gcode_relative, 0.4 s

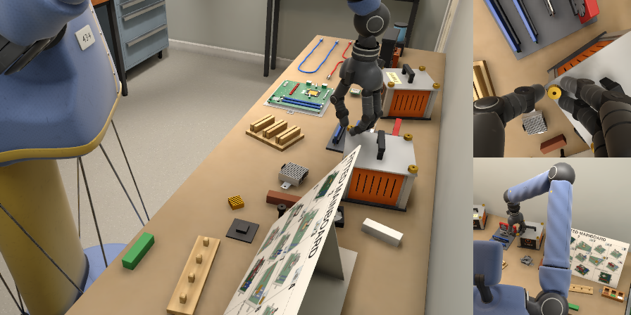R 797 -83 137, 0 0 -100, 57 -82 0, 19, tips 0 -22 176, 15 20 178, -15 20 178. Base. Camera 463 -979 662, 4 82 -57, 100 -4 1

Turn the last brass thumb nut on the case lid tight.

G91 G1 X-0.5 Y-1.1 Z-0.8 A0.0 B0.0 C25.3 S19.2
